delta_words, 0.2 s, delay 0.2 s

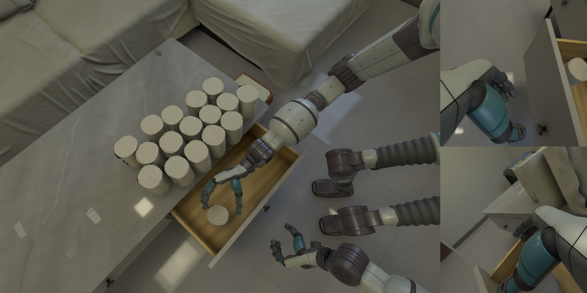R -26 859 116, -16 38 -91, -99 -1 17, 102, tips 21 -3 153, 30 120 155, 6 119 154. L 196 915 16, -24 69 68, 52 -50 70, 60, tips 21 -17 153, 30 -98 154, 6 -98 154. Camera 1317, -3 92 39, 100 4 0

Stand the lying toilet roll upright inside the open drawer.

R right 12 up 57 away 1 tipaway 0 close 1t500500500i500500500m500500500 L right 0 close 1t501500499i500500500m500500500
